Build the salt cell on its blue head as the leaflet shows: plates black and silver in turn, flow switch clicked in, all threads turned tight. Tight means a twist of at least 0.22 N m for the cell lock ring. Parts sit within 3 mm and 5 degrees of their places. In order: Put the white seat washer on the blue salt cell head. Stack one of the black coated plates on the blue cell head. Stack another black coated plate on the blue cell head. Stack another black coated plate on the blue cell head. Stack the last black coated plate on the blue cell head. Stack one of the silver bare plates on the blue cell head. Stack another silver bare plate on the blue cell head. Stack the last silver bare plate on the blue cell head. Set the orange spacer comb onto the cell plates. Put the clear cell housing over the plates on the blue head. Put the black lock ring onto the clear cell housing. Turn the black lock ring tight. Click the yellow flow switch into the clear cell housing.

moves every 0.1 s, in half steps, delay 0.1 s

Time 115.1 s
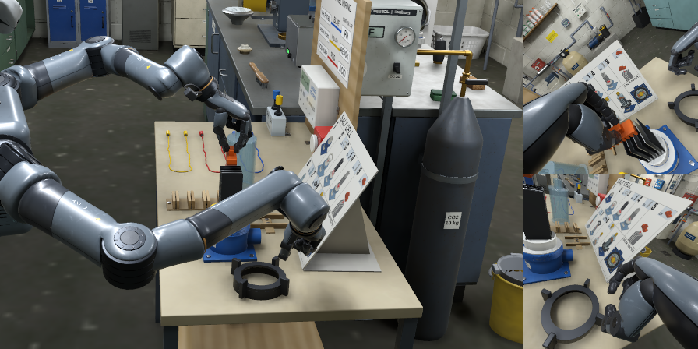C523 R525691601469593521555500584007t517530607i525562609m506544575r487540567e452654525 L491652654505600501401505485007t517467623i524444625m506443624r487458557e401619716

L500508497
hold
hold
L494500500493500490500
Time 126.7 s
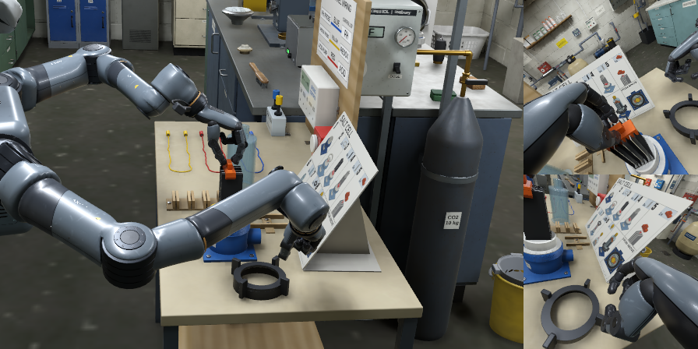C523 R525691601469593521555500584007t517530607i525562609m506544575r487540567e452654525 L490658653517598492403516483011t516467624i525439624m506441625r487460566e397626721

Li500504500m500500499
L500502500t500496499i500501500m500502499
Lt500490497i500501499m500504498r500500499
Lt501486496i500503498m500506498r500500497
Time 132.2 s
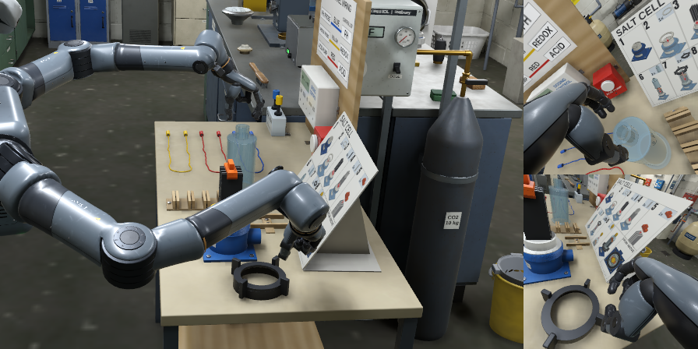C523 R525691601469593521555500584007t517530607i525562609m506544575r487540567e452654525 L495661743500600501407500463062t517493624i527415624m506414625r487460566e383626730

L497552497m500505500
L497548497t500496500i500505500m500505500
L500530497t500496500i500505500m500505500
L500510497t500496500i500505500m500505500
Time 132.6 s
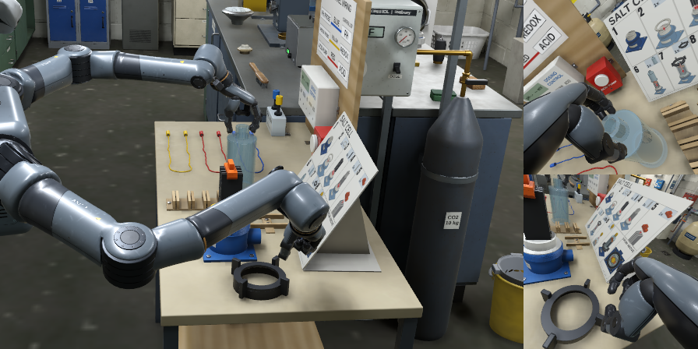C523 R525691601469593521555500584007t517530607i525562609m506544575r487540567e452654525 L495671743500600501407500463050t517487624i526421624m506421625r487460566e381629730

Lt500496500i500505500m500505500
Lt500496500i500504500m500505500
Lt500496500i500504500m500506500
Lt500496500i500504500m500503500
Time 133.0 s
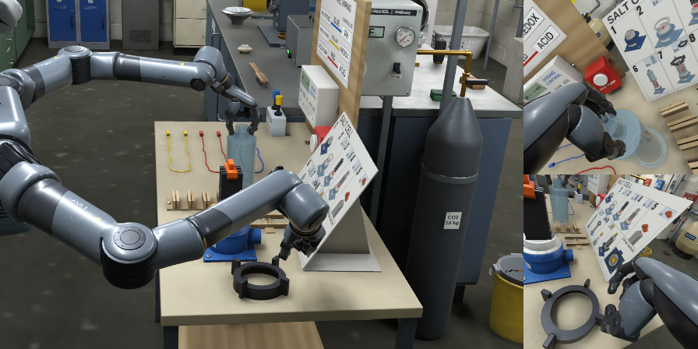C523 R525691601469593521555500584007t517530607i525562609m506544575r487540567e452654525 L495671742500600501407500463039t517483624i526427625m506427625r487460566e381630731

Lt500495500i500504500m500499500
Lt500495500i500499500
L500494500t500491498i500504499m500506498
L499466499t502478494i499511497m500513496r500499498e499480499
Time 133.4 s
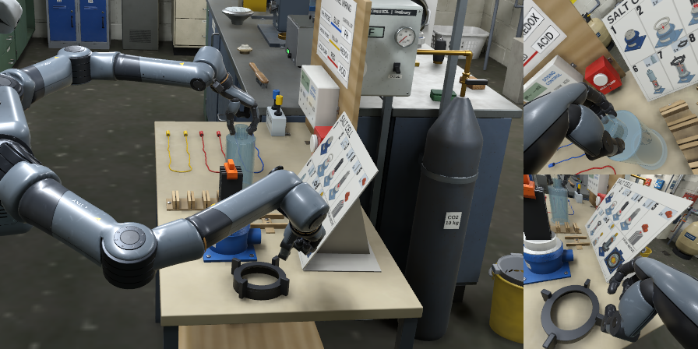C523 R525691601469593521555500584007t517530607i525562609m506544575r487540567e452654525 L495671742500600501407500463035t517479624i526428625m506427625r487460566e381630731

L500432494t503466488i498519495m500519493r500500497
L500402486500498500500t504464486i498519494m500519492
L499392476t504464486i498520494m500520492r500500497
L499388470500500500500r500500497
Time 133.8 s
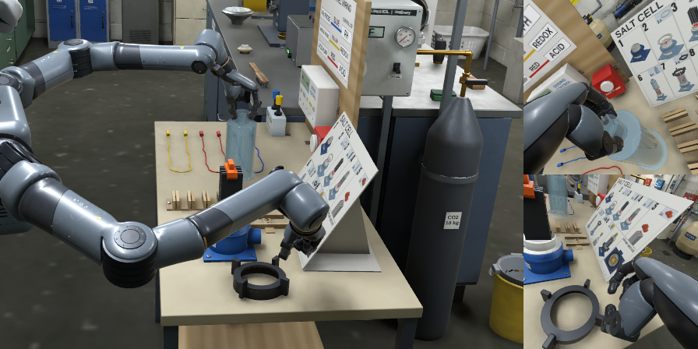C523 R525691602469593521555500584007t517530607i525562609m506544575r487540567e452654525 L495657741500600500407500462030t517477623i526430624m506429624r487460563e382625730

L499392465r500500497
L499394465r500500497e517456480
L498396463e517454478
L496398453r500499498e520456475
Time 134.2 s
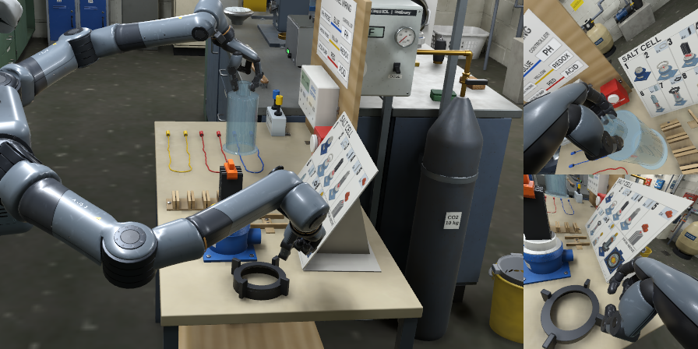C523 R525691601469593521555500584007t517530607i525562609m506544575r487540567e452654525 L495637735500600500407500463030t517476623i526430624m506429624r487460560e385617727

L495404443
L497414431
L497426422r500499498
L495444409
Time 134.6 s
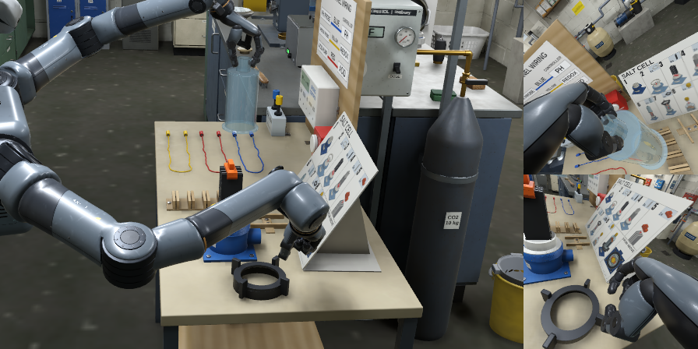C523 R525691601469593521555500584007t517530607i525562609m506544575r487540567e452654525 L494615721500600500407500463030t517476623i526430624m506429624r487459558e389608721

L494460400
L491478394e512480480
L493490390e513482479
L493494392e519484476
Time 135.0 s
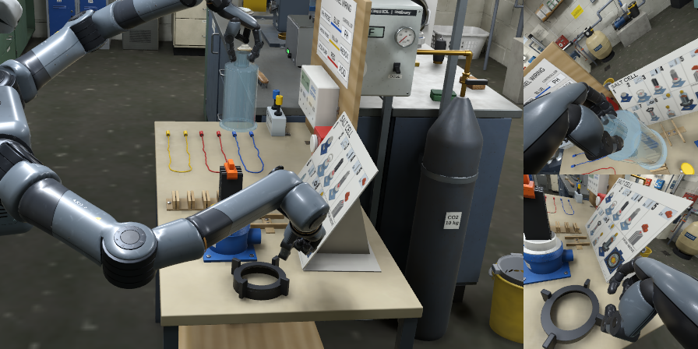C523 R525691601469593521555500584007t517530607i525562609m506544575r487540567e452654525 L493608699500600500407500463030t517476623i526430624m506429624r487458556e393603716

L494492391500500500500e522484471
L494486391
L493484392
L493480398
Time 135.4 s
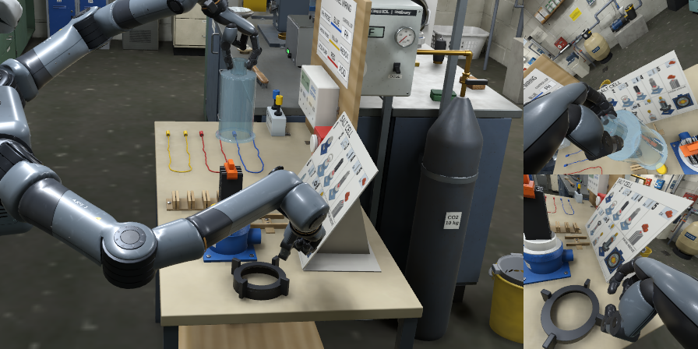C523 R525691601469593521555500584007t517530607i525562609m506544575r487540567e452654525 L492606676500600500407500463030t517476623i526430624m506429624r487458556e398600710

L494482408
L495494426
L495508443
L496518462e506498489
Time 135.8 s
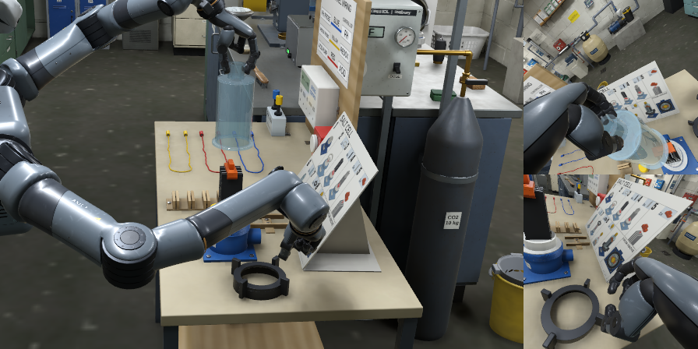C523 R525691601469593521555500584007t517530607i525562609m506544575r487540567e452654525 L491605657500600500407500463030t517476623i526430624m506429624r487458556e403597701

L497520477
L497514489
hold
hold
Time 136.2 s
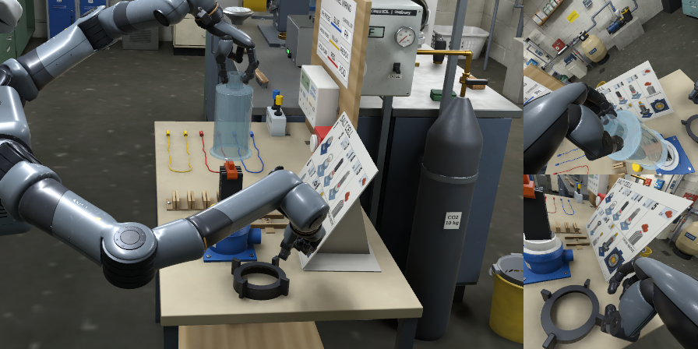C523 R525691601469593521555500584007t517530607i525562609m506544575r487540567e452654525 L490608653500600500407500463030t517476623i526430624m506429624r487458556e405597700

hold
hold
hold
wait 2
L499510499
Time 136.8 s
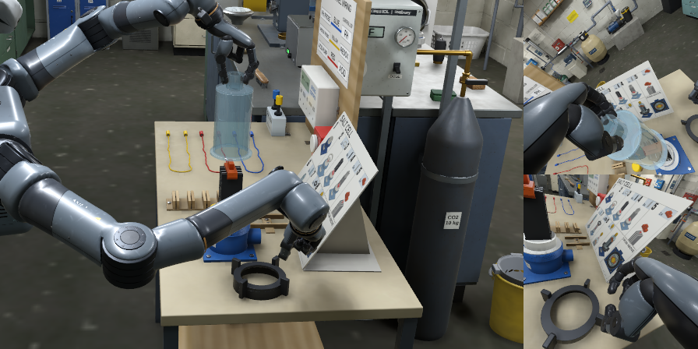C523 R525691601469593521555500584007t517530607i525562609m506544575r487540567e452654525 L490608653500600500407500463030t517476623i526430624m506429624r487458556e405597700

L500524494501500499500
L500542494
L499556496
L499570499
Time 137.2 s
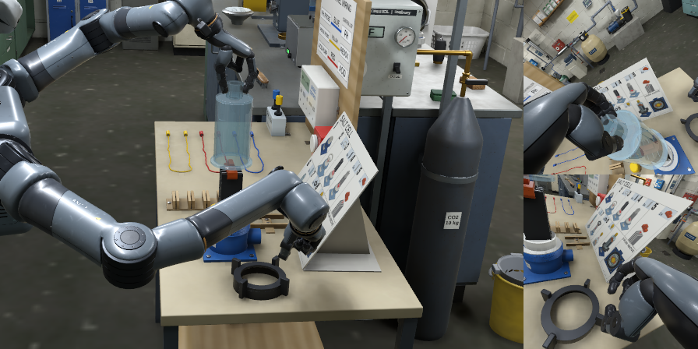C523 R525691601469593521555500584007t517530607i525562609m506544575r487540567e452654525 L491614652500600501407501463030t517476623i526430624m506429624r487458556e405599701

L499578501e498528524
L499582501e497528523
L499580499
L499574499
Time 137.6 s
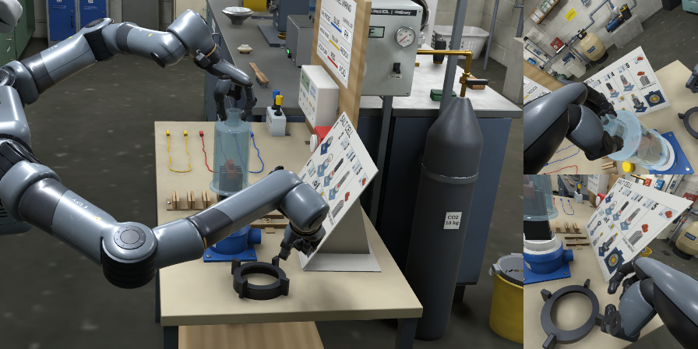C523 R525691601469593521555500584007t517530607i525562609m506544575r487540567e452654525 L491630652500600501407501463030t517476623i526430624m506429624r487458556e405605706

L499562499
L497546500
L497532500
L497524500
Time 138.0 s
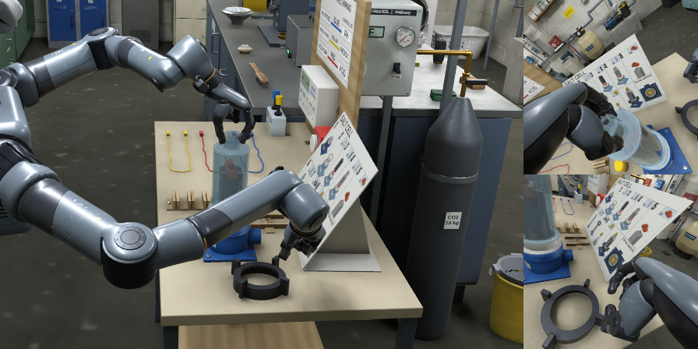C523 R525691601469593521555500584007t517530607i525562609m506544575r487540567e452654525 L491644652500600501407501463030t517476623i526430624m506429624r487458556e405612709

L499522499
L500520500
L500518500
L497510500
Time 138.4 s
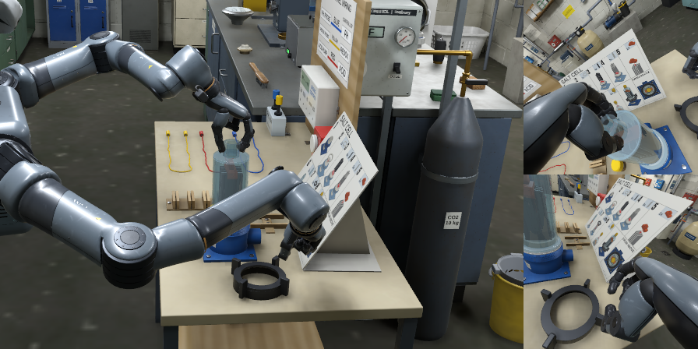C523 R525691601469593521555500584007t517530607i525562609m506544575r487540567e452654525 L491649652500600501407501462030t517476623i526430624m506429624r487458556e406614709

L497504500
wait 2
Rt500500502i500502503m500500501
Rt500494508i501510511m500501512
Rt500481515i502526516m500515534
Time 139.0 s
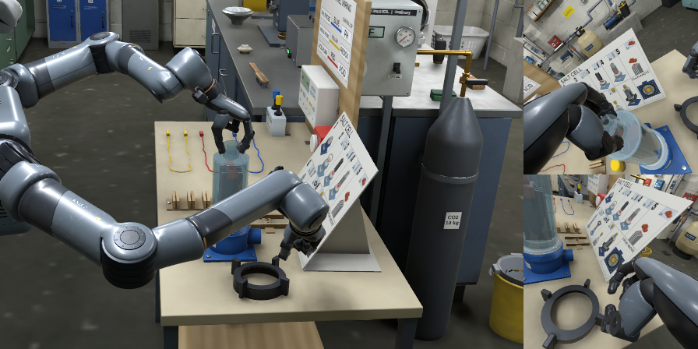C523 R525691601469593521555500584007t517530608i525563609m506544575r487540567e452654525 L491650652501600501407501462030t517476623i526430624m506429624r487458556e406615710

Rt500466513i503536511m500545545
Rt500466506i503530503m500558535
Rt501477500i501514499m500545515
Rt501489498i501506498m500524501
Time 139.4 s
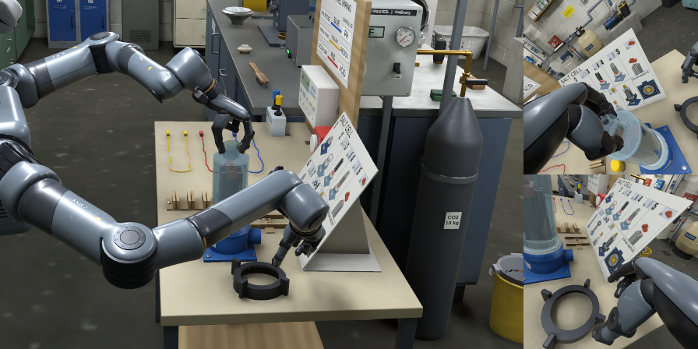C523 R525691601469593521555500584077t516498624i529601625m506583623r487540567e452654525 L491650652501600501407501462030t517476623i526430624m506429624r487458556e406615710

Ri500502499m500509499
hold
Rt500505502i500496501m500494500 Lt503481495i499511498m500511497
Rt500511502i499491500m500488500 L499498501t500501500i500501500m500501500
